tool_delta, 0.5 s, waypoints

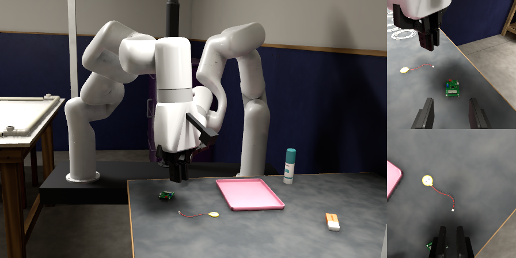R -20 282 772, 8 99 -8, -69 0 -72, 13. L -27 303 925, -22 47 -85, -97 0 25, 44. Camera 381, 1 24 97, 100 -4 0

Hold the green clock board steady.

R514506561497501527500 L477503544503512498500
